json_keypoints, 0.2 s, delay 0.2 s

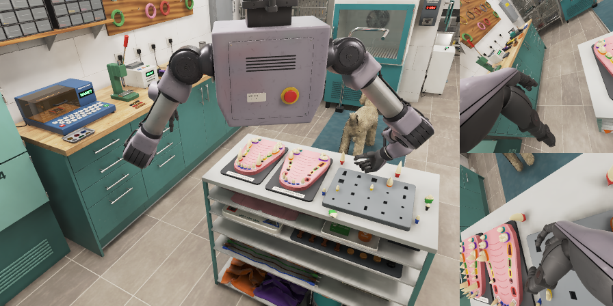R 340 -443 102, 19 93 -30, 47 -36 -80, 28, tips 16 17 109, 24 76 110, 5 43 74, -11 40 66, -27 38 60. L 444 380 298, 0 0 -100, -100 0 0, 96, tips 15 12 123, 26 -105 124, 5 -106 125, -16 -106 122, -40 -102 103. Base. Camera -872 98 922, 85 2 -52, -1 -100 -5
{"right": {"points": [317.0, -554.9, 138.5, 328.7, -434.3, 121.3, 351.4, -451.6, 82.8], "thumb": [15.6, 16.8, 108.7], "index": [23.6, 75.9, 109.9], "middle": [5.0, 43.3, 74.1], "ring": [-11.3, 40.4, 66.1], "little": [-27.1, 37.8, 59.6]}, "left": {"points": [444.5, 380.5, 417.6, 386.5, 380.5, 297.6, 502.5, 380.4, 297.6], "thumb": [15.0, 12.0, 123.1], "index": [25.9, -105.4, 124.4], "middle": [5.0, -106.2, 125.3], "ring": [-16.1, -106.3, 121.7], "little": [-39.7, -102.0, 103.2]}, "base": [0.0, 0.0, 0.000]}

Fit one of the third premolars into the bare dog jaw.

{"right": {"points": [244.9, -539.6, 118.0, 294.5, -427.9, 125.4, 300.6, -438.0, 78.6], "thumb": [15.6, 16.3, 108.8], "index": [23.9, 75.7, 109.4], "middle": [5.0, 43.3, 74.2], "ring": [-11.4, 40.5, 66.4], "little": [-27.1, 37.8, 59.7]}, "left": {"points": [444.5, 380.3, 417.7, 386.6, 380.3, 297.6, 502.6, 380.3, 297.7]}, "base": [0.0, 0.1, 0.000]}
